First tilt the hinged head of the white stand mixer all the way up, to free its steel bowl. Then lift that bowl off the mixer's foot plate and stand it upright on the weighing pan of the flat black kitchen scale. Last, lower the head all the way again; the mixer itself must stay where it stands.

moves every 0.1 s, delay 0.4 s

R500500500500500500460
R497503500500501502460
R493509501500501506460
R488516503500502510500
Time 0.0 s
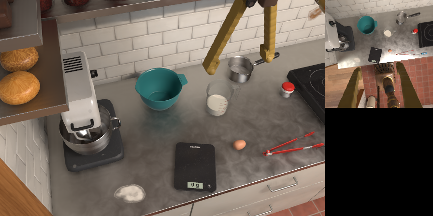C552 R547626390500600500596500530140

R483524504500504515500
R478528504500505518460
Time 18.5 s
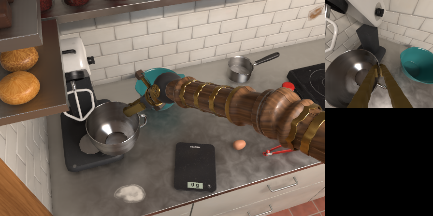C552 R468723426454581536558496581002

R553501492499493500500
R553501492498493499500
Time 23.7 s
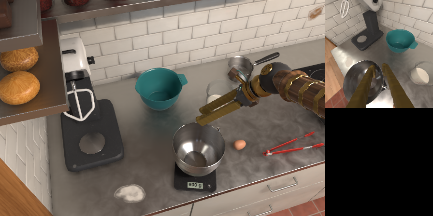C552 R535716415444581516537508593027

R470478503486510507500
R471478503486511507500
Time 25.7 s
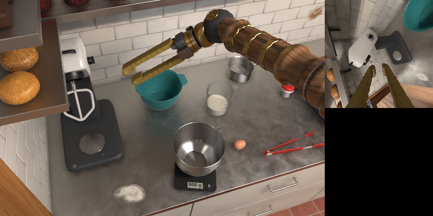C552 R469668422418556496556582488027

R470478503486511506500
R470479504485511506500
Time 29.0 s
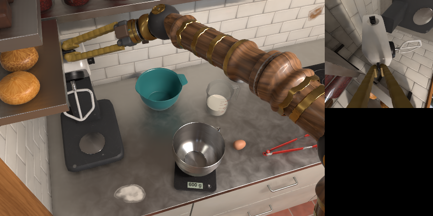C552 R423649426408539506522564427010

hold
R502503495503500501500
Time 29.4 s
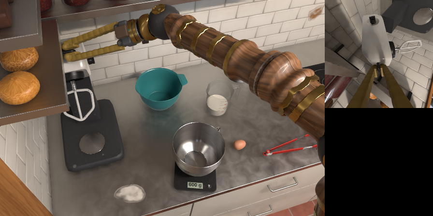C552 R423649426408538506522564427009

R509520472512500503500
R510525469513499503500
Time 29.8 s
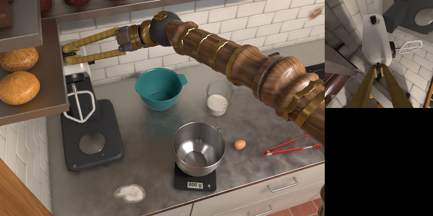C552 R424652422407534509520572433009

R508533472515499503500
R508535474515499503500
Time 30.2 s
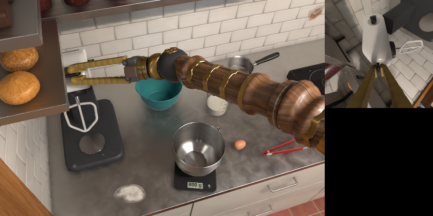C552 R428661411405526515514584448009

R505538481514499502500
R505537485514499502500
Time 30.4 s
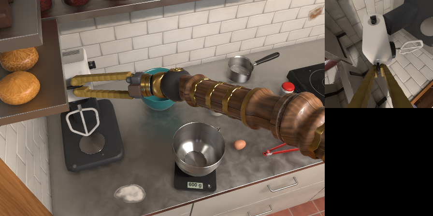C552 R430668405404520518511590458009

R504534488513500503500
R502528491510500502500
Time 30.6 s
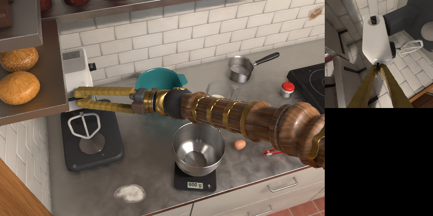C552 R431676400403515521508595469009

R501522495507500501500
R501518496506499501500
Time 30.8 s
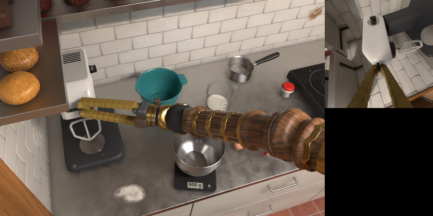C552 R432684396403510522506598479009

R501516497506499501500
R500514498505500501500
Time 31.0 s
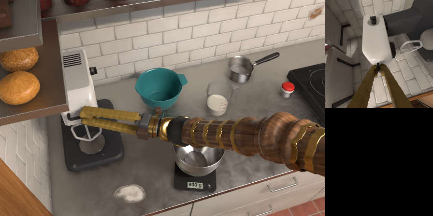C552 R433692393403504523502600490009

R500512499504501501500
R500506500
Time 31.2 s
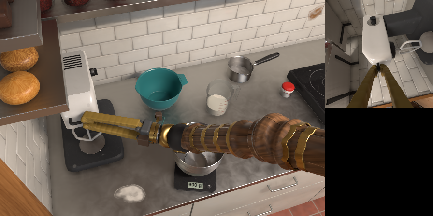C552 R434696392403502522501600495009

hold
hold
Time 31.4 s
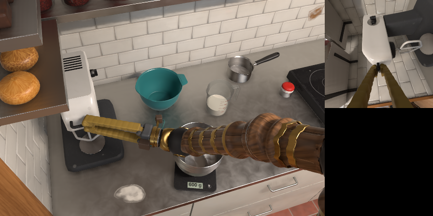C552 R434698391403501522500600499009

R500500500500500500500
hold
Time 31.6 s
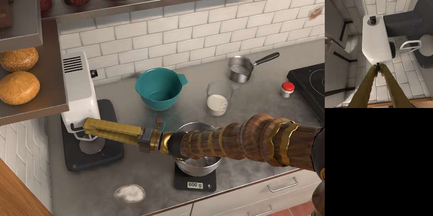C552 R434700391403499523499600501009

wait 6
R500500500500500500525
hold
hold
hold
hold
hold
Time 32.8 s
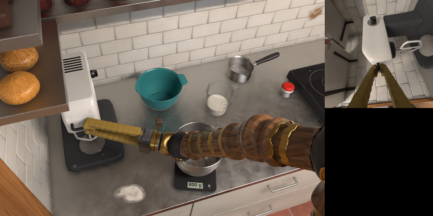C552 R434700391403499523499600501009

hold
hold
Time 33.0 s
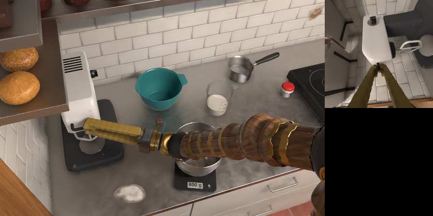C552 R434700391403499523499600501013

R502499499
R511500497500500499500
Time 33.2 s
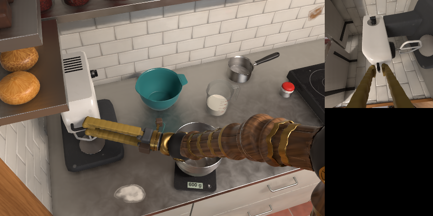C552 R434701391403499523499600501029

R522499495
R533491493
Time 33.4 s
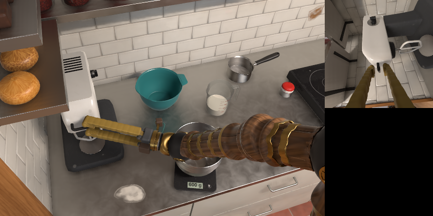C552 R434700391403499523499600501035

R539481491
R537469492
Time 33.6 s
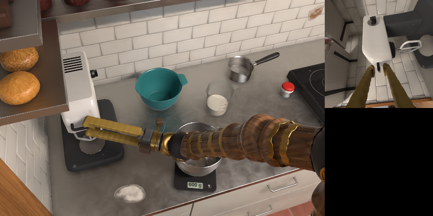C552 R436701390403499523500600501035

R530465493
R522470495
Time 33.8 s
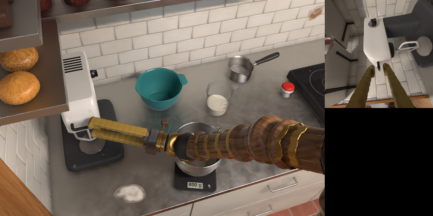C552 R441700390403499523500600501035

R514480496
R506490498
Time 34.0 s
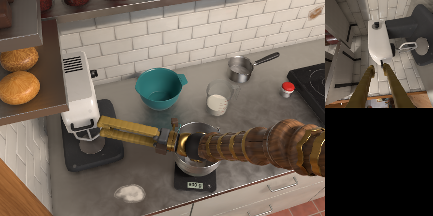C552 R449695387403499523500600501035

hold
hold
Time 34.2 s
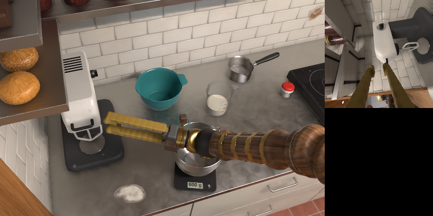C552 R456687386403499523500600501035

R500500500
hold
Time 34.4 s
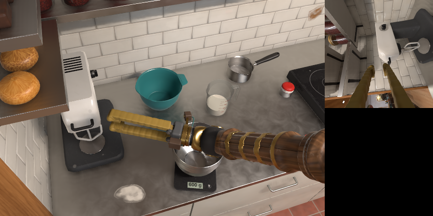C552 R458684385403500523500600501035

hold
hold
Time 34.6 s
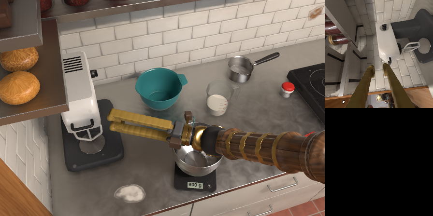C552 R458683386403500523500600501035

hold
hold
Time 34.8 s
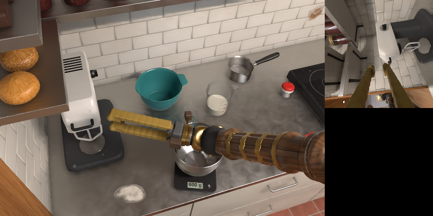C552 R458683385403500523500600501035

hold
hold
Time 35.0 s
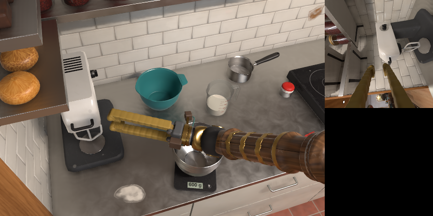C552 R458683386403500523500600501035

hold
hold
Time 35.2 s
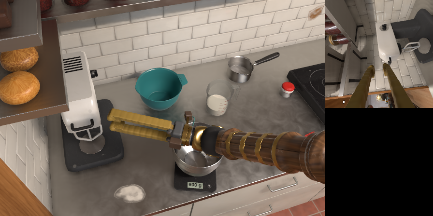C552 R458683386403500523500600501035

done
